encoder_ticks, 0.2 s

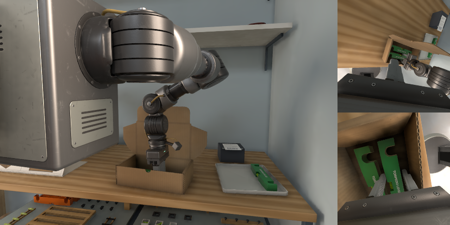R joints 92 14 -120 101 -65 -4 86, 479 -146 27, 0 -7 -100, -100 2 0, 46. L joints 111 31 -100 116 -58 7 7, 512 87 279, 19 -40 -89, 8 -90 42, 0. Torso joints 777. Base. Camera -276 -411 365, 95 29 -10, 29 -96 0
3090,2209,685,3193,1311,2005,3030,46,3313,2398,912,3366,1388,2124,2122,0,777,0,0,2048

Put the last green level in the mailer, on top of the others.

3145,2186,707,3219,1247,2055,3074,46,3314,2400,913,3369,1387,2124,2122,0,777,0,0,2048
